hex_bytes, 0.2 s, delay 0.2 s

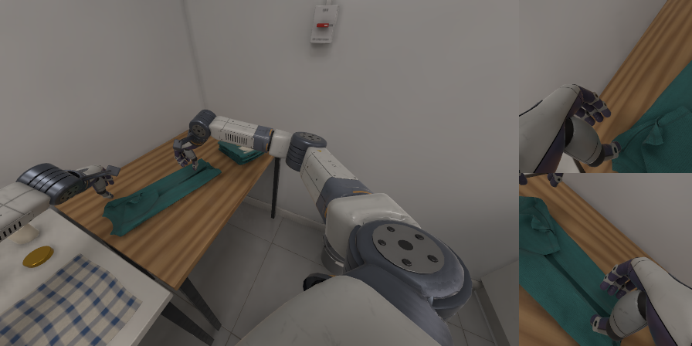R -282 423 548, -4 100 2, -90 -5 43, 40, tips 15 20 124, 21 74 125, 4 74 125, -12 75 122, -28 77 109. L -509 418 413, -13 96 24, 46 28 -85, 40, tips 15 -20 125, 21 -74 125, 4 -75 125, -12 -75 122, -28 -77 109. Base. Head -41 40. Camera 526, 0 65 76, 100 0 0

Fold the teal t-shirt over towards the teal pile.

9238DF8137EC81277496C8008008008008008008008008008008008008008008006A28727E07FD7DE79295B800800800800800800800800800800800800800800800800800784800800
